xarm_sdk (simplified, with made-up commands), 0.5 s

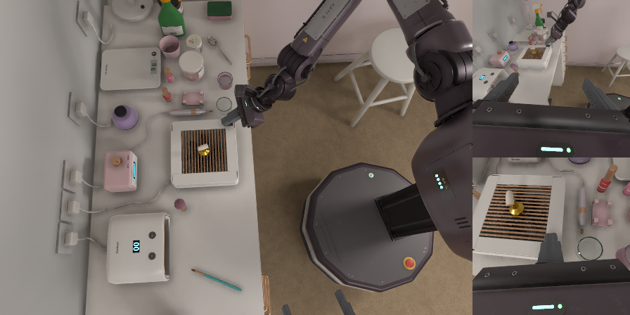R 477 -410 78, 70 -6 -71, -9 -100 0, 0. L 444 108 281, 1 -93 -37, -97 8 -21, 110. Camera 569 -12 1060, -8 -27 -96, -95 30 0
right.set_servo_cartesian([477.2, -409.7, 78.3, 179.7, -44.9, -4.7])
right.set_gripper_position(0)
left.set_servo_cartesian([443.9, 107.6, 280.6, -150.4, -64.8, -121.8])
left.set_gripper_position(850)

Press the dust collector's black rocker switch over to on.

right.set_servo_cartesian([477.1, -409.5, 72.3, 179.7, -44.9, -4.7])
left.set_servo_cartesian([444.0, 107.9, 280.5, -150.2, -64.8, -122.0])
